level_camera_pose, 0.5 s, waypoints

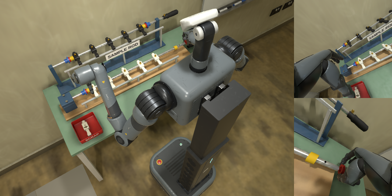R 230 1301 1285, 0 100 0, -32 0 95, 13, tips 16 27 123, 25 68 125, 6 45 64, -13 42 57. L -357 1018 729, 0 100 0, 63 0 -78, 96, tips 17 13 122, 29 -106 123, 6 -107 125, -18 -107 121. Base. Camera 1390, -4 85 53, 100 4 0
R557825571500600500468500595013t500500500i500500500m500500500r500500500 L411755432500600500563500422096t500500500i500500500m500500500r500500500 B500500500

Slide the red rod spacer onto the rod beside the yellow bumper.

R556826570501600500469500595000t503512497i499488497
